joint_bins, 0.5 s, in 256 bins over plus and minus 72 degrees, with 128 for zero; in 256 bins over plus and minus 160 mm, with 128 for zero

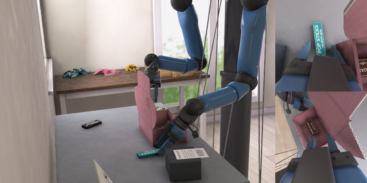R joints 8 -24 130 35 -78 -52, 389 -130 157, 50 50 -71, 72 -70 0, 40. L joints -4 0 88 25 -55 -41, 544 103 24, 52 -38 -76, -60 -80 0, 70. Torso joints 805. Base. Camera 1384 1047 622, -59 -76 -27, -78 62 -5

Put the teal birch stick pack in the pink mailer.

128 128 128 128 128 128 109 128 128 127 128 129 128 76 128 128 128 128
